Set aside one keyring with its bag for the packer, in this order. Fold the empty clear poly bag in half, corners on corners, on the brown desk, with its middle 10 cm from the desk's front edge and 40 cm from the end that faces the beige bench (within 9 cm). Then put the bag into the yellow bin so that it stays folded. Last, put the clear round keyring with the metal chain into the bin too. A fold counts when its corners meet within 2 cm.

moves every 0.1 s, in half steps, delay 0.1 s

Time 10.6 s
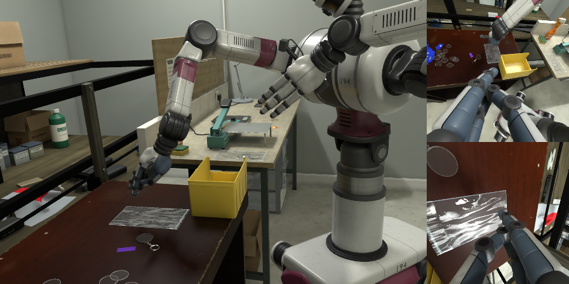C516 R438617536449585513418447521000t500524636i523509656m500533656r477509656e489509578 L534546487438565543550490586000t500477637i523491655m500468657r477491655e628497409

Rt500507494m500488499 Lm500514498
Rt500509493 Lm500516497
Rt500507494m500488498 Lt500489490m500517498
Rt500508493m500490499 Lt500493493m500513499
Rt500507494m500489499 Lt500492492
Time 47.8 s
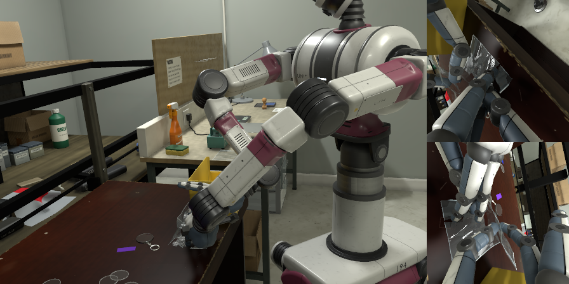C516 R480626505409539484459411521000t500493646i523595636m500508649r477590638e495546553 L481640489482574564523567429000t500472639i523491655m500459657r477492655e550543449

Li500500499
hold
hold
hold
Li500499501r500503500
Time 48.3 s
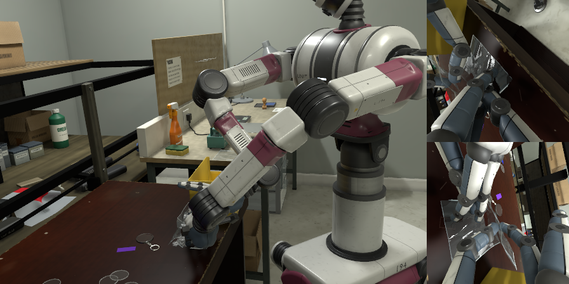C516 R480626505409539484459411521000t500493646i523595636m500508649r477590638e495546553 L481640489482574564523567429000t500472639i523492655m500459657r477491655e550543449

Li500500501
hold
Li500501500r500505498
Lr500507498
Lr500505498
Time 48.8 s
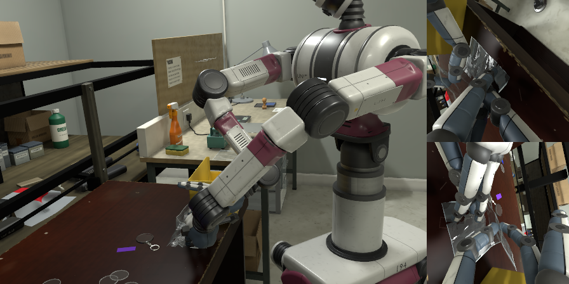C516 R480626505409539484459411521000t500493646i523595636m500508649r477590638e495546553 L481640489482574564523567429000t500472639i523491656m500459657r477491656e550543449

Lr500503499
hold
hold
hold
hold
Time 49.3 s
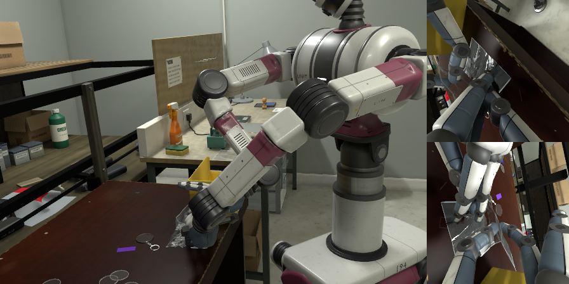C516 R480626505409539484459411521000t500493646i523595636m500508649r477590638e495546553 L481640489482574564523567429000t500472639i523491656m500459657r477490655e550543449

hold
Li500501499r500504499
hold
hold
R504498499500500498500
